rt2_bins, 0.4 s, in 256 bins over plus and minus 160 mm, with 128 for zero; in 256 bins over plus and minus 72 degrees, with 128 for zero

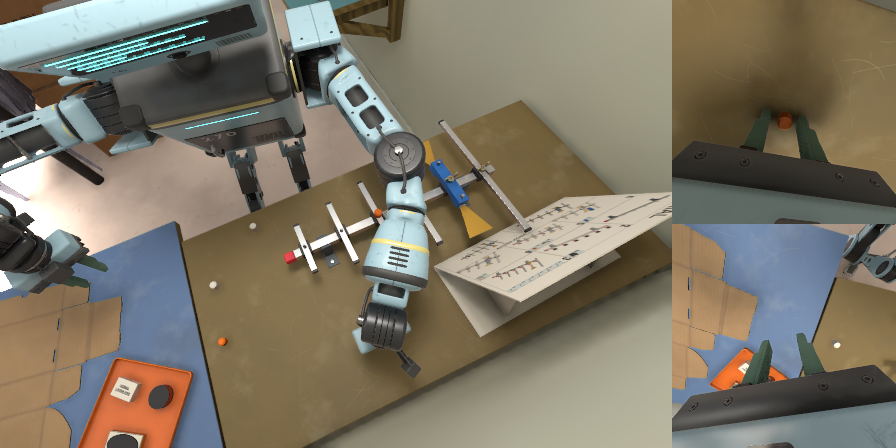R 438 -339 191, 0 0 -100, -60 80 0, 36. L 676 242 16, 0 0 -100, 21 -98 0, 36. Base. Camera 723 198 779, -42 0 -91, 20 98 -9

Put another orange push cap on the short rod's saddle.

0 128 128 128 128 128 128 173 128 128 128 128 128 128 255 128 128 128
